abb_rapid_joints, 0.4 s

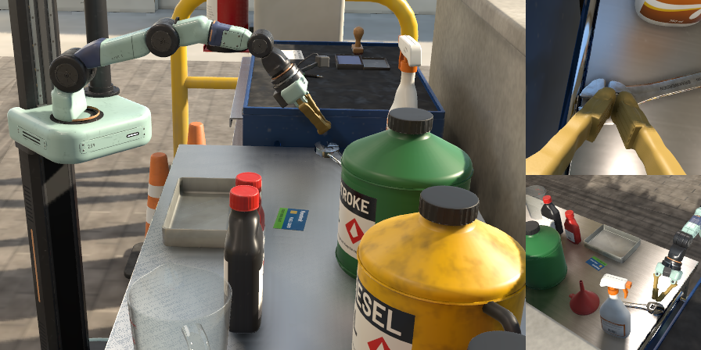R joints -41 61 39 0 42 0, 473 359 961, 47 40 -79, 65 -76 0, 0. Torso joints 703. Camera 1542 -842 1517, -67 64 -39, 69 73 2
MoveAbsJ [-41.0,61.0,38.6,-0.2,42.4,0.2], vmax, fine, tool0;
g_MoveTo 0.0;
Set_torso [702.8];

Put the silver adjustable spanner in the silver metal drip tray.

MoveAbsJ [-41.0,61.5,46.8,-0.2,33.6,0.3], vmax, fine, tool0;
g_MoveTo 0.4;
